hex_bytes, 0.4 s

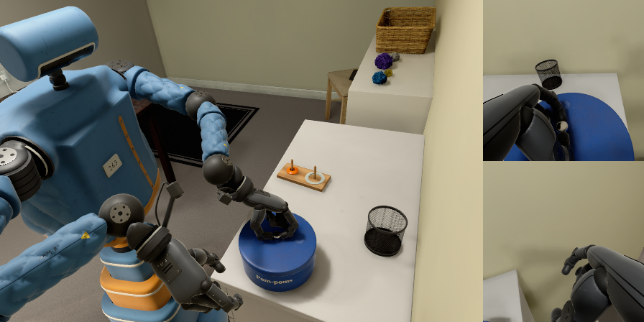R -83 511 318, 57 79 21, 35 0 -94, 35, tips 17 11 111, 27 82 113, 6 44 75, -13 40 67. L 14 621 502, 9 91 -40, -99 3 -16, 7, tips 18 -31 105, 25 -62 108, 6 -45 63, -14 -43 56. Camera 703, -7 60 80, 99 12 0

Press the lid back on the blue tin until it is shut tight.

7FF7F87F9800800800A398008008008008008008008008008008008008647FC6CF800800800CD57FC8758198097788088008078347FE80982A
